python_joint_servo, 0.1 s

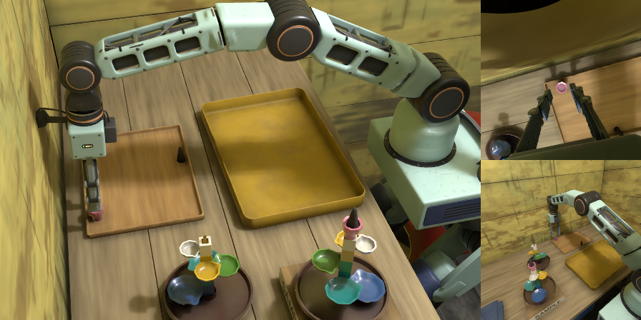R joints -3 54 -7 47 6 75 -1, 712 6 878, 8 1 -100, -2 -100 -1, 45. Torso joints 228. Base. Camera 640 933 1746, -17 -73 -66, -97 23 0
arm.servo_j([-0.054, 0.934, -0.114, 0.828, 0.101, 1.306, -0.015])
arm.gripper.move(0.045)
torso.move(0.228)
base.move(0.000, 0.000, 0.000)

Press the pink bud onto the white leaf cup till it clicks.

arm.servo_j([-0.055, 0.938, -0.114, 0.856, 0.100, 1.268, -0.016])
